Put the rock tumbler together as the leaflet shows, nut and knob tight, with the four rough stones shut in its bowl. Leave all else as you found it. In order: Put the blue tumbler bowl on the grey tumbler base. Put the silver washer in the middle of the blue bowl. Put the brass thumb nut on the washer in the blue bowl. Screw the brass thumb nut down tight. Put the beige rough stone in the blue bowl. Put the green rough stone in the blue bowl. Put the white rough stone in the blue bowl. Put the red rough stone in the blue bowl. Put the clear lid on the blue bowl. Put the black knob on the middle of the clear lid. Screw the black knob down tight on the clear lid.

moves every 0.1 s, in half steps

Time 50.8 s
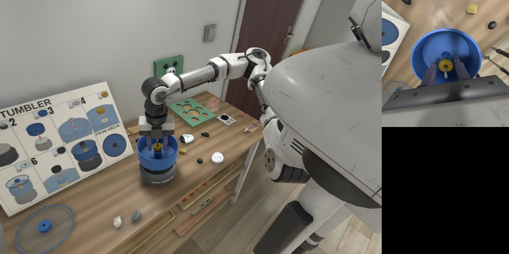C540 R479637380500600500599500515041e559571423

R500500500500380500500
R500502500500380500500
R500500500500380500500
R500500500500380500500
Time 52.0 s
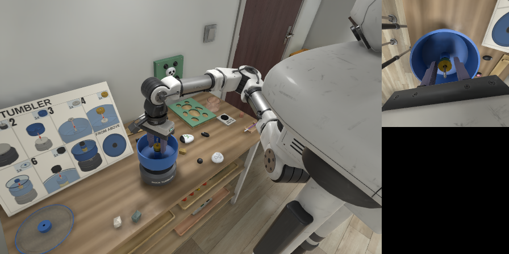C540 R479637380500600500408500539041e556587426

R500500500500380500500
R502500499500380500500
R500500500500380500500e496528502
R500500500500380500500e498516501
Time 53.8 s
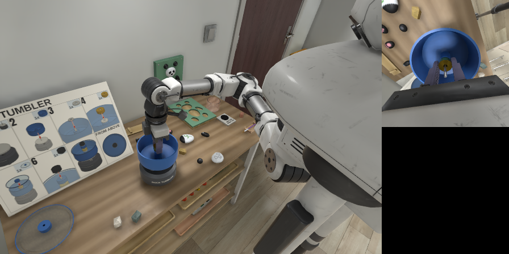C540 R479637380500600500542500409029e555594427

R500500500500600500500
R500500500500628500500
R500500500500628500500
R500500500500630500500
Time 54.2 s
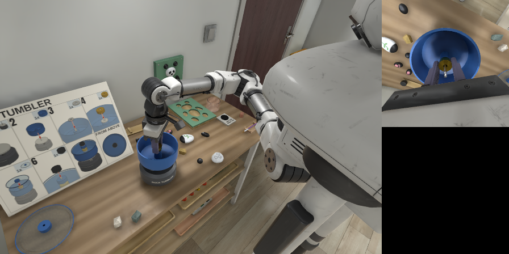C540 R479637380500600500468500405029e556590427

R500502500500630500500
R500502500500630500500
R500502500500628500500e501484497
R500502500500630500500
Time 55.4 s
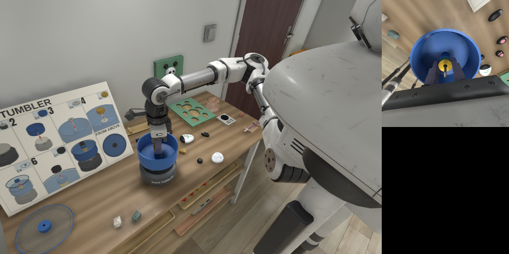C540 R479638380500600500486500599029e558574424

R498500501500630500500
R498500501500630500500e502470490
R498500501500630500500e501492497
R498500501500630500500e498504501
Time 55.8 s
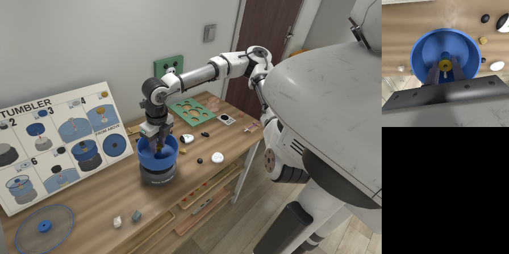C540 R479638380500600500560500580029e559568423

R498500501500628500500
R498500501500628500500e498504501
R498500501500630500500e500502500
R498500501500630500500
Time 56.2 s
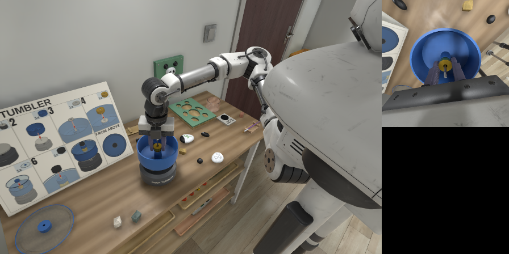C540 R479638380500600500600500493029e559569423

R498500501500622500512
R498500501500580500500
R498500501500534500500
hold
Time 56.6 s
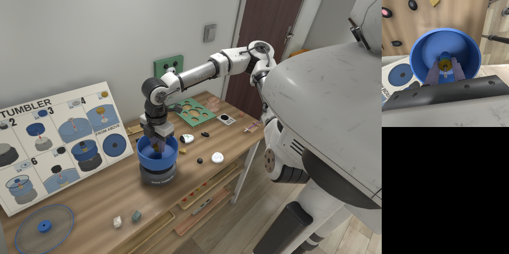C540 R479638380500600500579500439036e559563421

hold
hold
R500500500500492500500
R500500500500454500500
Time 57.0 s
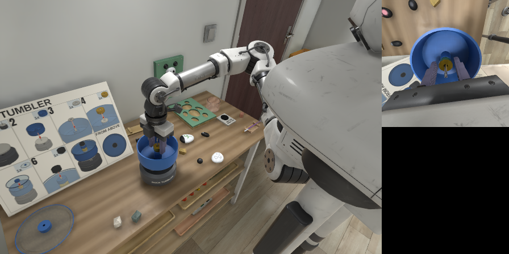C540 R479638380500600500579500439041e559564421

R500500500500412500500e499534513
R500500500500386500500
R500502500500380500500
R500500500500380500500
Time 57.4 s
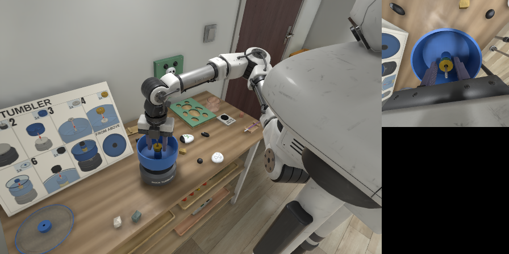C540 R479638380500600500600500505041e558570423

R502500499500380500500
R500500500500380500500
R500500500500378500500
R500500500500380500500e497536508
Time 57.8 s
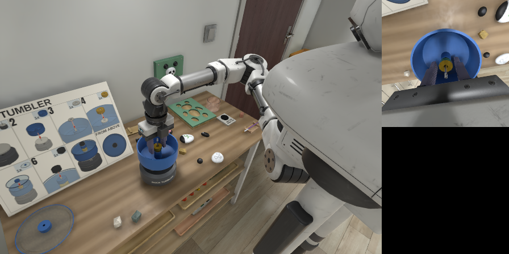C540 R479638380500600500564500577041e558576425

R500500500500380500500
R500500500500380500500
R500500500500380500500
R500500500500380500500
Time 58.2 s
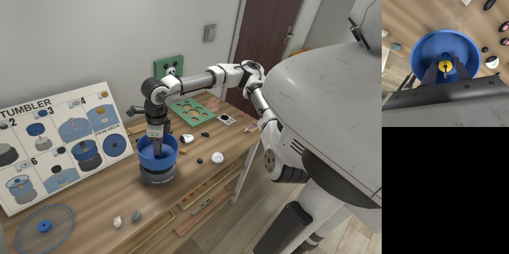C540 R479638380500600500497500600041e557582426

R500500500500380500500
R500500500500380500500
R500500500500378500500
R500500500500378500500e497530503
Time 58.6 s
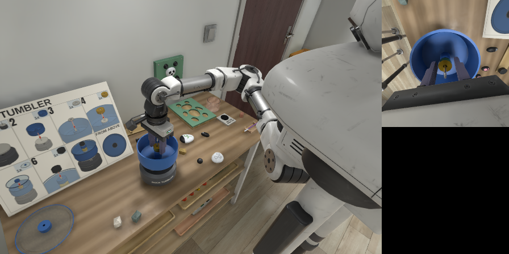C540 R479638380500600500418500557041e557587426

R500500500500380500500
R502500499500380500500
R500500500500380500500
R500500500500380500500
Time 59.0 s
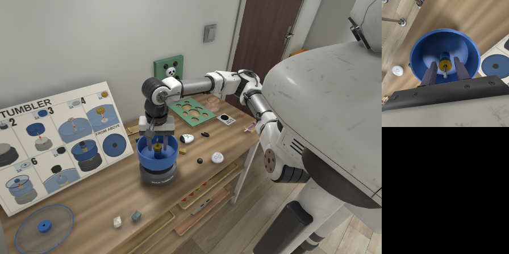C540 R479637380500600500401500487041e556591427

R500500500500380500500e500498500
R500500500500380500500e501480497
R500500500500380500500
R500500500500380500500
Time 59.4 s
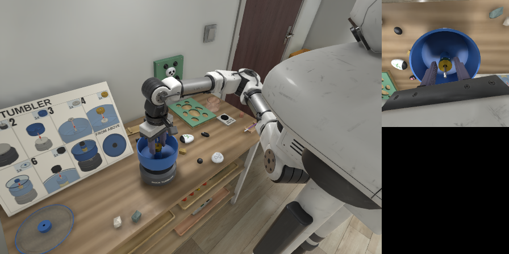C540 R479638380500600500451500413041e556590427

R500498500500380500500
R500500500502380499500
R500500500502386499460
R500500500500426500500
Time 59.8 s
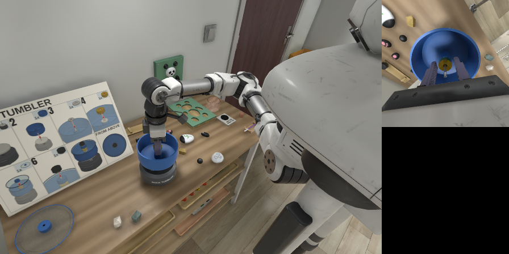C540 R479637380500600500530500405041e555593427

R500500500500468500500
hold
hold
hold
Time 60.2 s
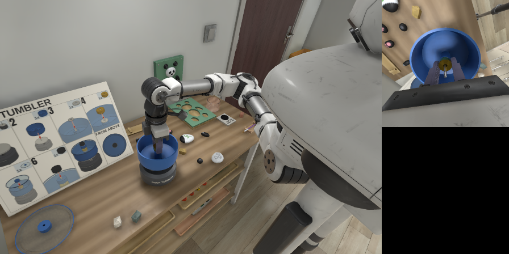C540 R479637380500600500543500410029e555594427

R500502500500546500500
R500506500500592500500
R500508500500618500500
R500512500500620500500e502490499
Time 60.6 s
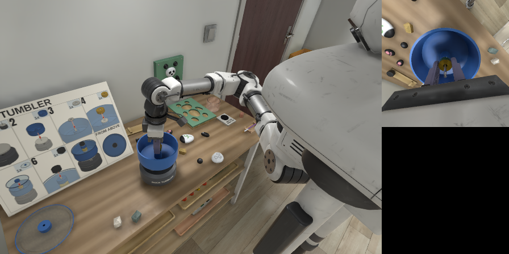C540 R479637380500600500495500400029e556592427

R500514500500620500500e502492499
R500516500500620500500e502492499
R500516500500620500500e504490500
R500516500500620500500e504490500
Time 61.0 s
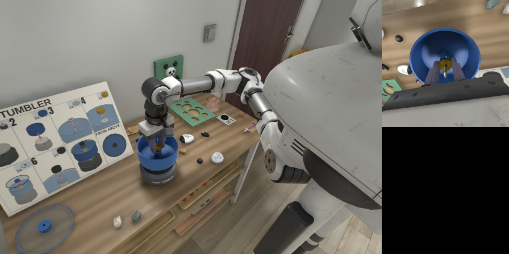C540 R479637380500600500423500436029e556589427

R500516500500620500500
R499516498500620500500
R499516498500620500500
R499516498498618501500
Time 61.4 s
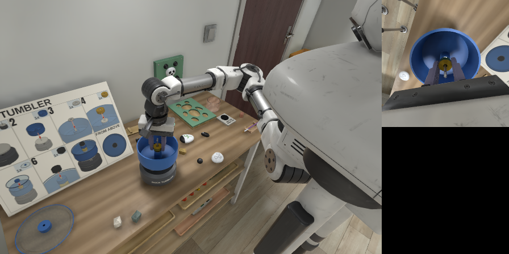C540 R479638380500600501401500513029e557584426

R499516498498618501500
R497516499498620501500
R497516499500620500500e502488499
R497516499500612500500
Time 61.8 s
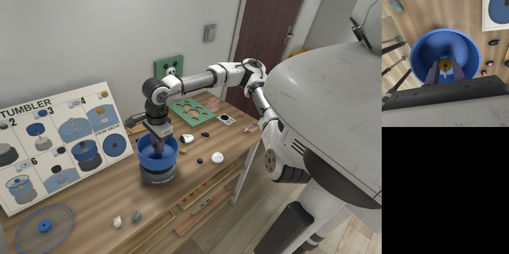C540 R479638380500600500442500581029e558580425

R497516499500574500500
hold
R498516501498506501500
hold
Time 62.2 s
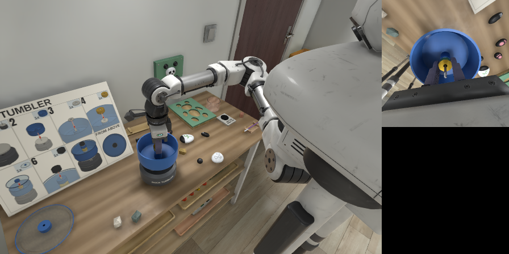C540 R479638380500600501471499596029e558578425

hold
R497516499499548498500
R497516499499598498500
R498516501500626500500
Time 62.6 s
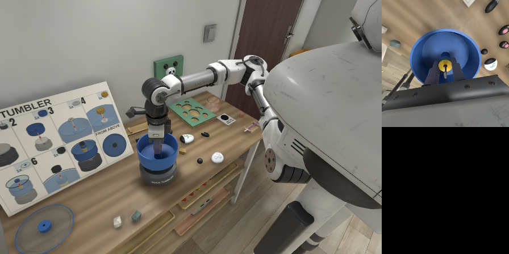C540 R479638380500600500491500600028e558576425

R498516501500620500500
R498516501500580500500
R498516501500536500500
hold
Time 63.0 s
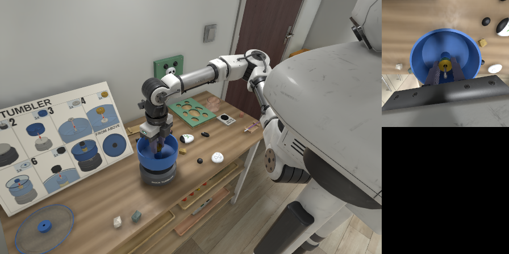C540 R479638380500600500556500583028e558572424

hold
R498514501500548500500
R498516501500598500500
R498516501500626500500e499476492
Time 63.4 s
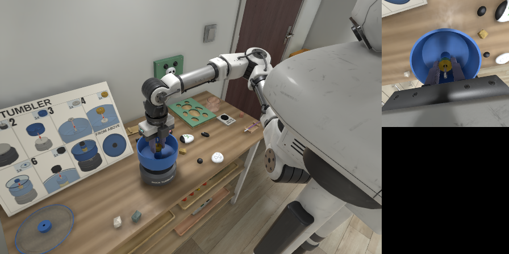C540 R479638380500600500579500561028e558569423

R498516501500620500500e499506503
R498516501500580500500e500524509
R498514501500534500500
hold
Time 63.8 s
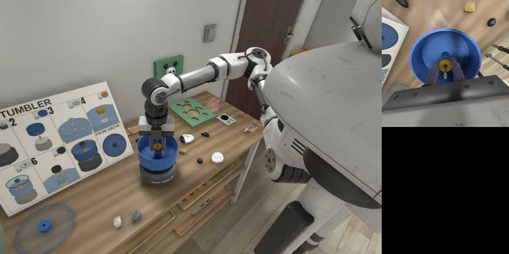C540 R479638380500600500600500508028e558570423

hold
R498514501500544500500
R498516501500588500500
R498516501500614500500
